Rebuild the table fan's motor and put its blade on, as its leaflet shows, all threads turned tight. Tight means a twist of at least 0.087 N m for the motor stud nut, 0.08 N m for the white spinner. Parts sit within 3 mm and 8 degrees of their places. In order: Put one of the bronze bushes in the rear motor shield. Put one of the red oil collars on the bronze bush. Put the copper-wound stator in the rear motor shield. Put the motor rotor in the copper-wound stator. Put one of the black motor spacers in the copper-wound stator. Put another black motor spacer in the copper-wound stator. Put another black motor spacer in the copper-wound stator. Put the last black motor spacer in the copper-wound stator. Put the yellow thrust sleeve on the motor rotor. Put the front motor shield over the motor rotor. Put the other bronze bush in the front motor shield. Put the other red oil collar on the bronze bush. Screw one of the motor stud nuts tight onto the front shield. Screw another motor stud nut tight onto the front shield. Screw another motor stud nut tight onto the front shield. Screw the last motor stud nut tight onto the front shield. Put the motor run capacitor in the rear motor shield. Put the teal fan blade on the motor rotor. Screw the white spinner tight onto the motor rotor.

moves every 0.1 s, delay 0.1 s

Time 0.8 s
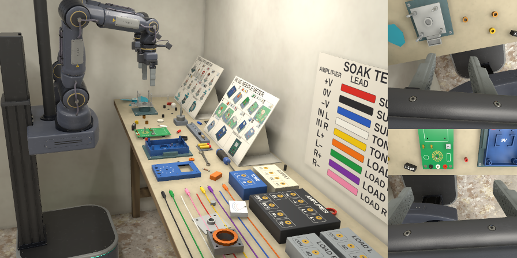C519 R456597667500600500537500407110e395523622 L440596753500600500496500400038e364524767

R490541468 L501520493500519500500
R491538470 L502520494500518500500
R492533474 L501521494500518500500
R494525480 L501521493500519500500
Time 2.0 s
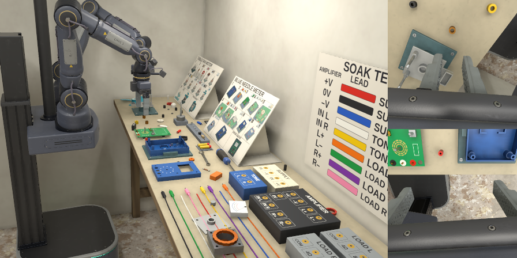C519 R452621648500600500537500407110e390523620 L442624744500600501421500439027e377529769

L500516498500518500500
L500516498500517499500
L499523498500513500500
L499530499
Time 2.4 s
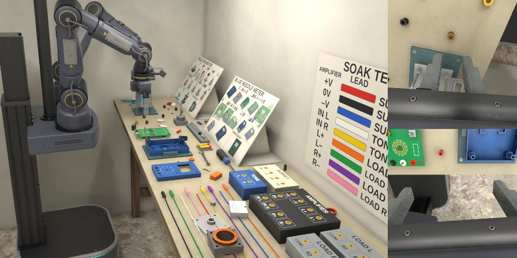C519 R452621648500600500537500407110e390523620 L443631743500600500408500461027e381532771

L499532500
L499527500
L499518501500500499500
L499508500
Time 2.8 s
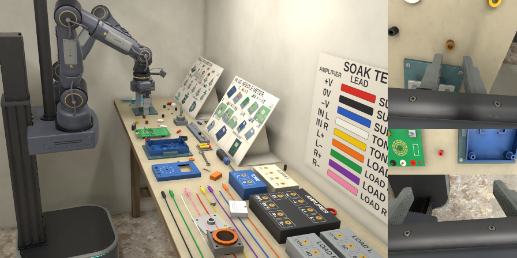C519 R452621648500600500537500407110e390523620 L443644743499600500407500464027e388536771

L499502500
hold
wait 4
R498499500 L498498501
hold
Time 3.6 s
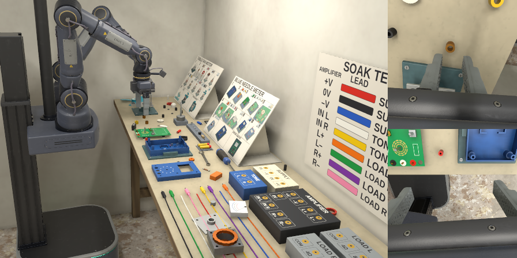C519 R452621648500600500537500407110e390523620 L443645743500600500407500464027e389536771

L499499500
hold
hold
L500508500
L502521500
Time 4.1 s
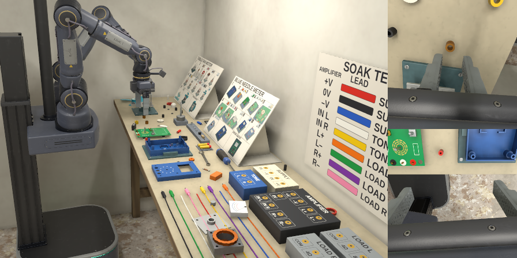C519 R452620648500600500537500407110e390523620 L443645743500600500407500464027e389536771

L503527500
L502525500
L500515500
L499506499
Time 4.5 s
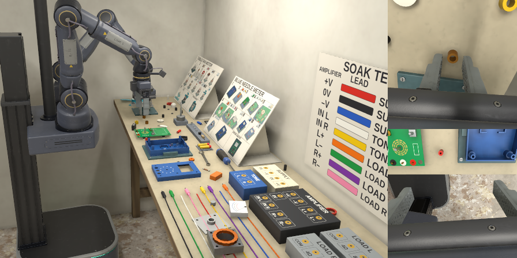C519 R452620648500600500537500407110e390523620 L444655743500600500407500464027e396541770

hold
L499499500500500500473
hold
hold
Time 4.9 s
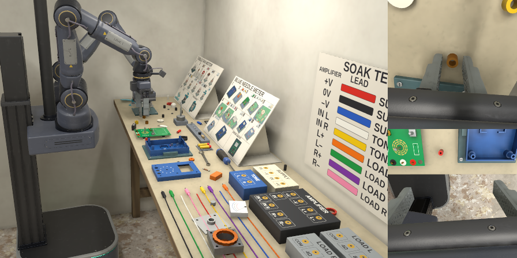C519 R452620648500600500537500407110e390523620 L444657743500600500407500464027e397542770

hold
hold
hold
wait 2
L499482500
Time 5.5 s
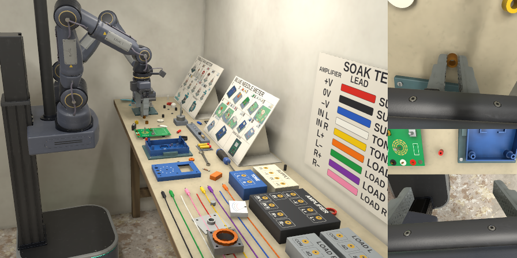C519 R452620648500600500537500407110e390523620 L444657743500600500407500464015e397542770

L499463500
L498452500
L498448501
L499447503500498500500
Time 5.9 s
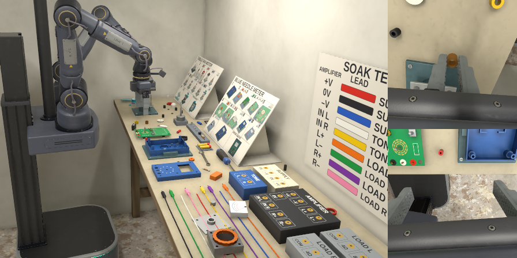C519 R452620648500600500537500407110e390523620 L444641743500600500407500464015e389536771

L499447508500496500500
L498460523500493500500
L497473539500489500500
L496490548499488500500
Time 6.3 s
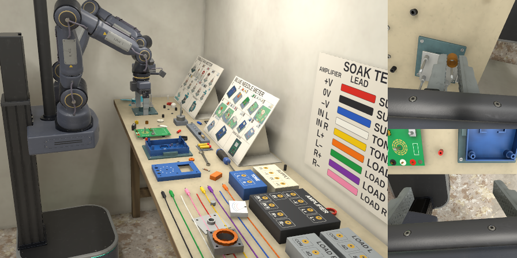C519 R452620648500600500537500407110e390523620 L443621750500600500410501456015e377530772

L497502549500488500500
L497517539500489500500
L498527524500491500500
L498534511501494500500
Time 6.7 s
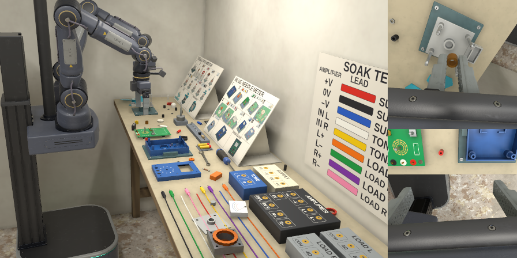C519 R452620649500600500537500407110e390523620 L442624768500600499419500441015e372530776

L499535504
L499531500
L499524500
L499513500
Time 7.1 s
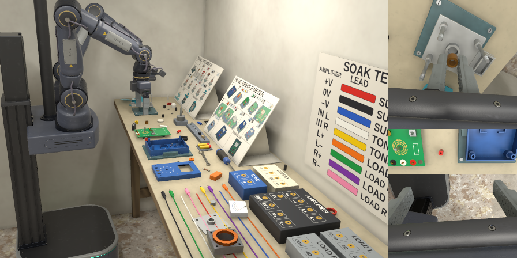C519 R452620648500600500537500407110e390523620 L442638770500600500421500438015e378534778

L499505499
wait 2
L499499500
hold
L499500500
L499503500
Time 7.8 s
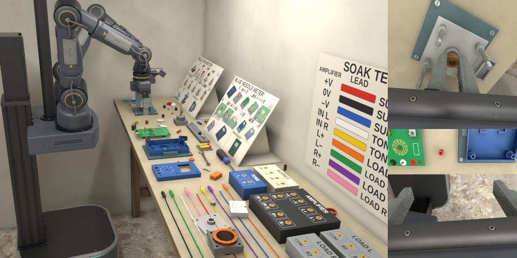C519 R452620648500600500537500407110e390523620 L442641770500600500421500439015e380535779

L499505501500499500500
L499505501500492500500
L499503500500485500500
L499502499500483500500
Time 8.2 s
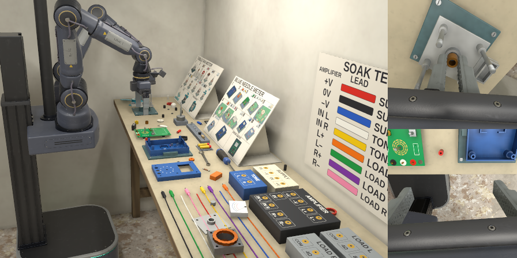C519 R452620648500600500537500407110e390523620 L442643770500600500424500434015e381535779

L499501499500482500500
L499501500500482500500
L499500500500482500500
L499500500500482500500
